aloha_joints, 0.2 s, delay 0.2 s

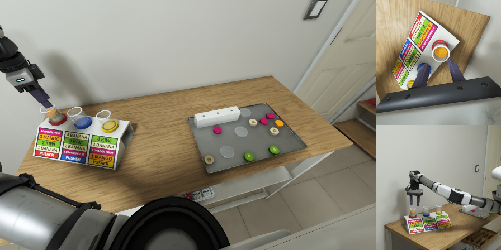R joints -65 106 81 60 81 105 68, 762 350 178, 1 0 -100, 91 41 1, 46. Torso joints 568. Base. Head -15 49. Camera 245 -20 507, 63 -17 -75, -26 -97 0
[-1.138, 1.842, 1.413, 1.051, 1.411, 1.830, 1.195, 0.42, 0.568, 0.000, 0.000, 0.000, -0.265, 0.853]

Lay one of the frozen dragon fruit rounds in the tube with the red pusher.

[-1.196, 1.856, 1.354, 1.394, 1.327, 1.821, 0.890, 0.42, 0.568, 0.000, 0.000, 0.000, -0.265, 0.853]
